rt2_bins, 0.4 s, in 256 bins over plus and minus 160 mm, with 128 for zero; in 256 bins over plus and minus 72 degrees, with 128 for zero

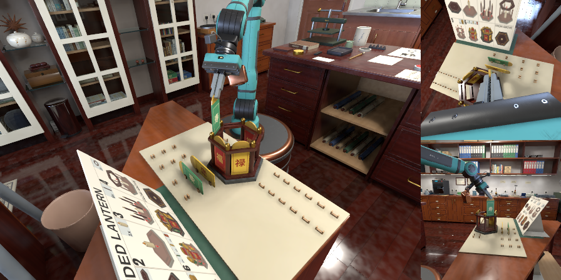R 605 226 279, 62 18 -76, 29 -96 0, 3. Base. Camera 1069 625 546, -59 -55 -58, -65 76 -5

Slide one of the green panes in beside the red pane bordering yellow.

0 128 128 115 128 128 128 255 128 128 128
